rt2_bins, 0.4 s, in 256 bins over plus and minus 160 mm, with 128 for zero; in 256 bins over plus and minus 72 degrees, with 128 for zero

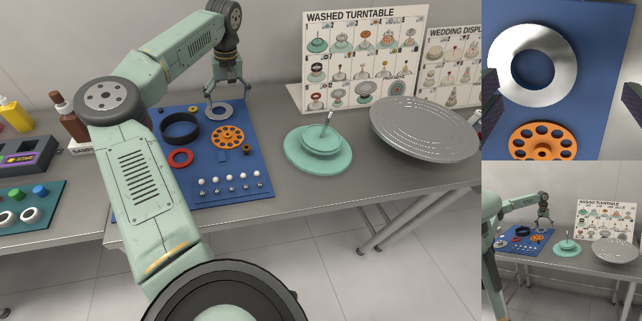R 841 -78 53, 0 0 -100, 7 -100 0, 110. Base. Head -10 50. Camera 232 -13 486, 63 -11 -77, -17 -99 0

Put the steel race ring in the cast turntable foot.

0 131 147 128 128 128 143 21 128 128 128 128 128
